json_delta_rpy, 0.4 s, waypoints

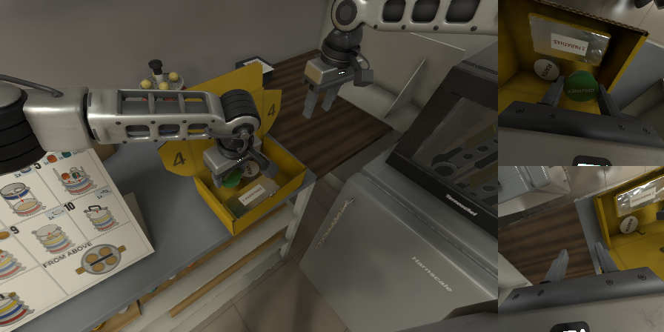R 530 -254 193, 7 5 -100, -36 93 2, 50. L 443 -25 94, 19 11 -97, -49 87 0, 58. Base. Head -10 50. Camera 116 -13 515, 63 -11 -77, -17 -98 0

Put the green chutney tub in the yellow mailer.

{"right": {"position": {"x": 0.2, "y": 0.0, "z": -0.1}}, "left": {"position": {"x": 22.5, "y": 13.3, "z": -57.4}, "grip": 0.52}, "base": {"forward": 0.0, "left": 0.1, "turn_left": 0.0}}
